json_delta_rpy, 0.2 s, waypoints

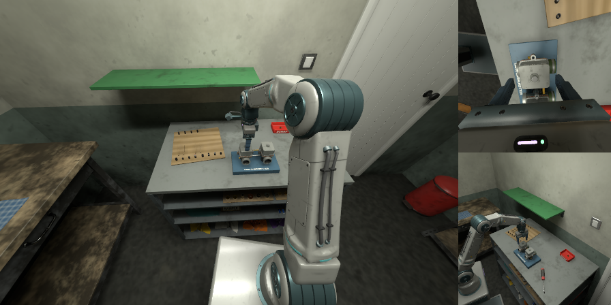R 565 152 168, 0 1 -100, 98 19 0, 80. Camera 3 160 672, 69 9 -72, 13 -99 0

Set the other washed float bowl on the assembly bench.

{"arm": {"position": {"x": 0.2, "y": -2.0, "z": -7.3}, "rotation": {"roll": -0.2, "pitch": 0.2, "yaw": 0.0}}}
